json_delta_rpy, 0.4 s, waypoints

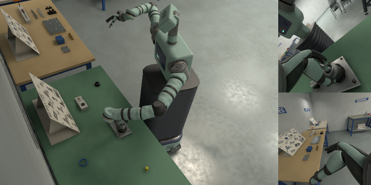R 358 -459 1148, 78 9 -62, 1 -99 -13, 81, tips 13 -10 103, 18 89 104, 3 90 105. L 448 319 898, 0 0 -100, 87 49 0, 54, tips 13 -6 105, 20 -72 105, 5 -72 105. Base. Camera 717 1206 2235, -25 -62 -74, -95 30 8

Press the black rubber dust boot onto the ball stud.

{"right": {"position": {"x": 0.0, "y": -0.1, "z": -0.1}, "rotation": {"roll": -0.1, "pitch": 0.0, "yaw": 0.0}}, "left": {"position": {"x": 1.8, "y": -2.4, "z": 1.1}, "rotation": {"roll": 0.2, "pitch": 0.0, "yaw": 0.5}, "grip": 0.68, "thumb": {"thumb_x": 0.6, "thumb_y": -0.3, "thumb_z": 0.0}, "index": {"index_x": 0.1, "index_y": -0.1, "index_z": 0.0}, "middle": {"middle_x": 0.1, "middle_y": -0.2, "middle_z": 0.0}}}
